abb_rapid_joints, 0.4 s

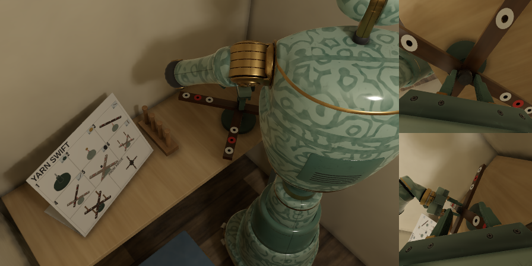R joints 0 22 -55 96 -122 0 -2, 319 45 166, 57 79 -23, 49 -55 -68, 62. L joints 37 45 -75 104 74 -89 4, 334 219 114, 0 0 -100, 99 15 0, 41. Torso joints 524. Base. Camera -690 325 1261, 60 4 -80, 7 -100 0
T_ROB_R: MoveAbsJ [-0.4,22.4,-54.6,96.1,-122.3,0.3,-2.1], vmax, fine, tool0;
T_ROB_R: g_MoveTo 61.6;
T_ROB_L: MoveAbsJ [36.7,45.2,-74.5,103.9,73.7,-89.4,4.2], vmax, fine, tool0;
T_ROB_L: g_MoveTo 40.6;
Set_torso [523.5];
Set_base [0.0,0.0,0.0];

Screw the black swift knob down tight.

T_ROB_L: MoveAbsJ [32.9,44.3,-69.3,103.9,73.5,-92.3,53.1], vmax, fine, tool0;
